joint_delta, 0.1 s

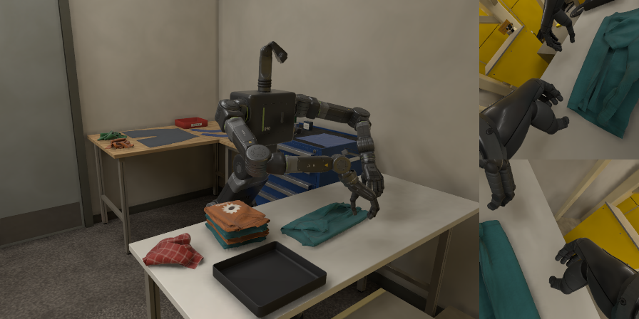R joints 65 14 -73 72 54 -56 15, 571 30 892, 0 0 -100, 75 66 0, 36, tips 15 21 124, 21 72 125, 4 73 126, -13 73 122, -28 75 109. L joints 68 62 -88 110 57 -42 27, 459 222 887, 0 0 -100, -85 53 0, 36, tips 15 -22 124, 21 -72 125, 4 -72 125, -13 -73 122, -28 -75 109. Torso joints 343. Base. Camera 1303 -1109 1482, -77 57 -29, 59 80 2

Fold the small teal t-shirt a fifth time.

R501486497496530504446501t500499500i500501500m500500500r500501500l500500500 L508516488508563524400501t499499500i500500500m500500500r500499500l500501500 B500500500
